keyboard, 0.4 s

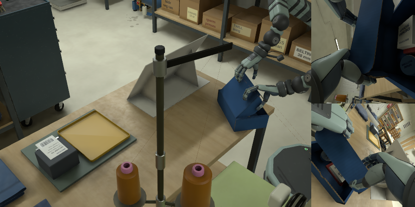R 400 823 1240, -4 100 -3, -93 -4 -36, 63, tips 13 2 105, 17 78 106, 3 77 105, -10 77 102. L 394 851 1098, -59 77 -24, 76 44 -47, 58, tips 12 -3 105, 17 -75 106, 3 -72 105, -10 -69 102. Base. Camera 1808, -1 61 79, 100 1 0

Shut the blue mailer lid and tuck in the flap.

R> d1 f14 w3 k3 j8 x6 thumb 0 3 0 index 0 -3 0 middle 0 -1 0 ring 0 -4 0 L> d1 r6 k1 e2 z2 thumb 0 1 0 index 0 -1 0 middle 0 -1 0
